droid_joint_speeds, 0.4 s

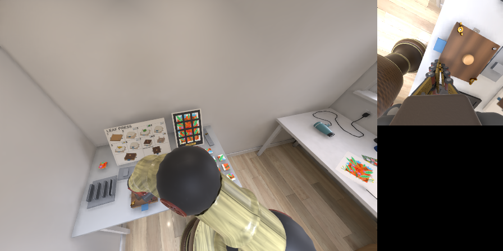R joints -60 3 46 101 0 29 -68, 262 398 87, 1 1 -100, 79 62 1, 2. Torso joints 253. Base. Camera 54 192 924, 68 -4 -73, -6 -100 0

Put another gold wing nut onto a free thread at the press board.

[0.03, 0.02, 0.01, -0.01, 0.00, -0.02, -0.04, 1.00, 0.000, 0.000, 0.000, 0.000]
